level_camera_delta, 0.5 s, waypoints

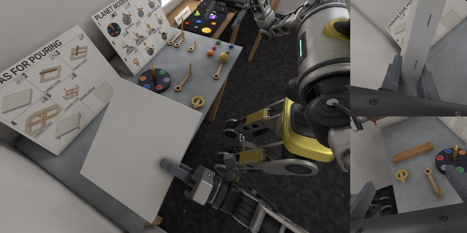R 167 341 664, -55 46 -70, -78 1 62, 110. L -31 422 132, -87 0 50, 26 85 46, 22. Base. Camera 604, -2 84 54, 100 2 0

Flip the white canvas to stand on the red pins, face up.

L466591520456499527478 B500500500
